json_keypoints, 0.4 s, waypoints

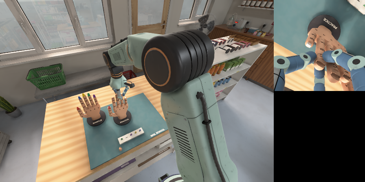R 512 53 237, 0 -4 -100, -8 100 -4, 12, tips 0 -14 145, 13 7 145, -11 7 145. Base. Camera 46 173 712, 66 -32 -68, -44 -90 0
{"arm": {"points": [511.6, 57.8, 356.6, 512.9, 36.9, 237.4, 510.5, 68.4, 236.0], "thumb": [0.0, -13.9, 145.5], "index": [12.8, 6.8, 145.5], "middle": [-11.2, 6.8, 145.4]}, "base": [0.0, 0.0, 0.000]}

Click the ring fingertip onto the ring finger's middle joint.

{"arm": {"points": [511.9, 57.6, 341.3, 513.6, 28.9, 222.5, 509.9, 76.1, 220.4], "thumb": [0.0, 15.1, 125.5], "index": [-22.0, -12.3, 115.5], "middle": [23.1, -12.6, 114.7]}}
